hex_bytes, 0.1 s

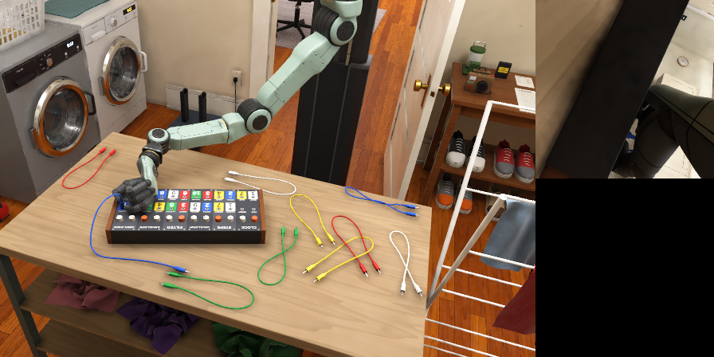R -374 921 1052, -70 23 -68, 69 -4 -73, 17, tips 22 31 129, 23 81 130, 8 53 83, -14 51 74. Base. Camera 993, 4 60 80, 100 -6 0

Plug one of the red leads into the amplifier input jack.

800800800800800800E238008008008008008008008008008007F880F800800800
